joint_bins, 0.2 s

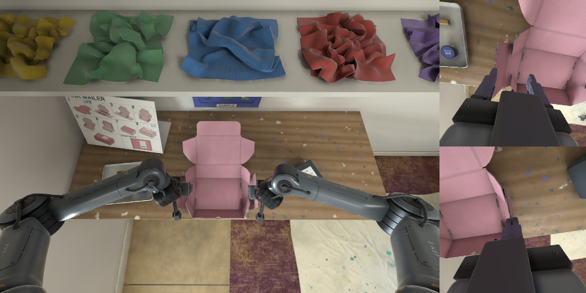R joints 40 42 -82 112 -66 -54 144, 327 -158 132, 21 0 -98, 0 -100 0, 2. L joints 37 42 -75 115 -76 -54 148, 334 159 162, 21 -1 -98, -2 -100 0, 65. Torso joints 730. Base. Camera 216 0 937, 36 0 -93, 0 -100 0

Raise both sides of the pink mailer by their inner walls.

128 128 128 129 126 128 129 1 135 142 122 132 156 149 64 255 127 128 128 128
